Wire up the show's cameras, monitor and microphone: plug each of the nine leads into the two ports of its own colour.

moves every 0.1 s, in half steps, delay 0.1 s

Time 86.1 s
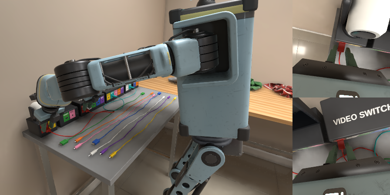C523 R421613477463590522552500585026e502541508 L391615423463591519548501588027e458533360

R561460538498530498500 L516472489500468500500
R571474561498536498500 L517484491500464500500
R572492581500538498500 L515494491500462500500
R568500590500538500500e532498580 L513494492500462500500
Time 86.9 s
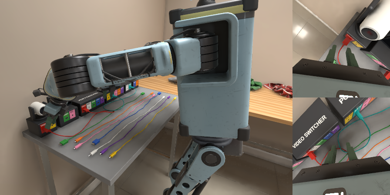C523 R448606506479591536587501550031e515540541 L398609419458591498498501600032e458531359

R566500590500538500500e551500562 L515492493500462500500
R568506590500538498500e553502560 L517496491500462500500
R566504590500536498500e554498558 L517494491500462500500
R566504590502536498500e558498553 L517494491500462500500
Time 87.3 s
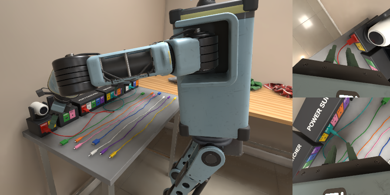C523 R463606526490591541597501523031e527540554 L401608417460591487470501595032e457531362

R566500588502538500500e561496549 L517496495500462500500
R566502588500538500500e563494546 L517502495500462500500
R568504588500536498500e564492544 L519506495500462500500
R568504588500536498500e564492540 L519506495502462500500
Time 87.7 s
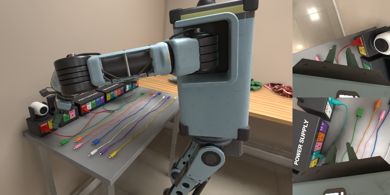C523 R477606545501591542600501496031e540538564 L405607416465590476444500583032e457532365

R563502587500538500500e563490536 L517504495502462500500
R561506583500538500500e558492531 L519508495500462500500
R554516570500536500500e546498521 L524516496500462500500
R546526557500534500500 L526524498500464500500
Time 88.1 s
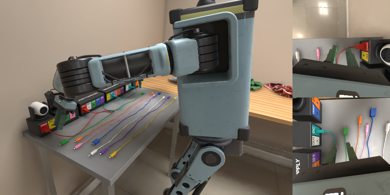C523 R491608563513591540595500469031e553537571 L409609415473591468423500564032e457535368

R531524539500526500500 L522526496500472500500
R518518523502518500500 L518524497500482500500e502508510
R508508509502510500500 L508514499500492500500
L502504500
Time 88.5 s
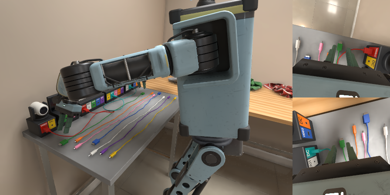C523 R497612570520591538588500453031e556538571 L413614414479591463413499549032e457537371

hold
hold
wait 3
R500508502 L500506498
R500518502 L498514498
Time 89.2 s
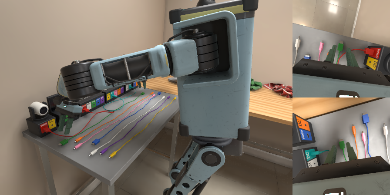C523 R497612570520590538588500452031e556538571 L413614414479591463413500549032e457537370

R501528504 L498524498500498500500
R501532504 L498530498
R503536504500498500500 L498536498
R502538502 L500536498
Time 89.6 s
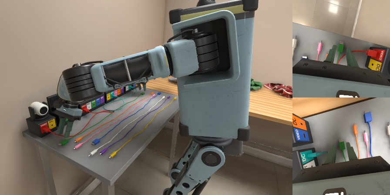C523 R497618571520591537588500452031e555541570 L413620414480591463412500548032e458541372

R502532502 L500530498
R500522500 L498520498500500500500
L500512500
R500504500
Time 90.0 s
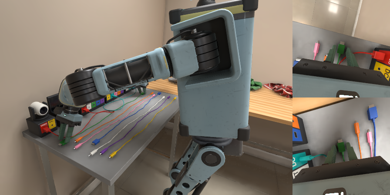C523 R498625571520590538588500453031e554544569 L413625413480591463412500548032e459543374

hold
R500500502500500500468 L500500500500500500468
hold
hold
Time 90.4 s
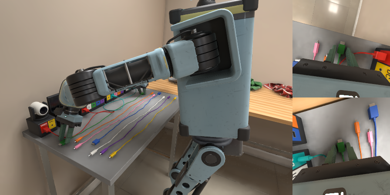C523 R498625571520590538588500453021e554544569 L413626413480591463412500548021e459544374

hold
hold
hold
R500488498500498500500 L500488502500502500500
R497474496500496500500 L500476502500504500500
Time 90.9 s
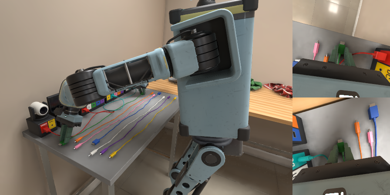C523 R498624571520590538588500453019e554543569 L413625413480591463412500548020e459543373

R489454486500486500500e499476508 L501466504500514500500
R481442471500478500500e495472507 L501466508500524500500
R470440456500470500500e486476502 L502470514500530500500
R462450444500468498500 L503476516500534500500
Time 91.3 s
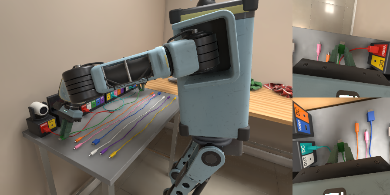C523 R494612566513590540594501467019e554538571 L413618415474591467421500561020e458539370

R456470432500466498500 L503482518500536500500e496480487
R451484425500464500500 L501478520500536500500e494478487
R448494422500464500500 L501478518500536500500e496482487
R448500420500466500500 L503480518500536500500e497484484
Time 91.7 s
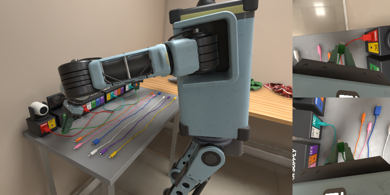C523 R484608550503590543600500493019e544539567 L414614419466591475440500580020e457535366

R446498420500466502500 L503478520500536500500
R448500420498466500500 L506482521500536500500
R448500420498464500500e447504462 L504486524500536500500
R448498420500464500500e446500458 L502490526500536500500
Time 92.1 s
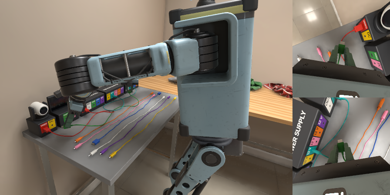C523 R472608533492591542598500519019e533540559 L415610424461591485464500593020e457532364

R448500420500466500500e450502456 L503496528500536500500
R448500420500466502500e452502453 L501496530502536500500
R448500418500464502500e453502451 L503498532500536500500
R448498418500464500500e455502449 L503498532500536500500
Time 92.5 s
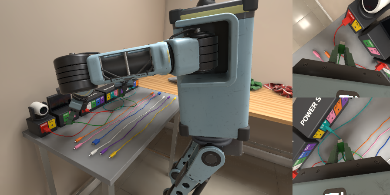C523 R461608515481590539590500544019e522541549 L415609430458591496490500600020e457531364

R448498420500466500500e457500448 L505498532500536500500
R450500419500466500500e460498446 L505498530500536500500
R448500420500464502500e462498445 L505498530500536500500
R447500424498464502500 L501498532502536500500
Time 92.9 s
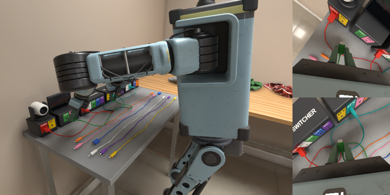C523 R449608498472590533576500565019e513540537 L416608437458591507517500598020e457529364

R448516444498466500500 L495514533502536500500
R446526469500466500500 L486524535500536502500
R448536493500468502500 L477534534500534500500
R453536508500472502500 L471538531500528500500e500514535
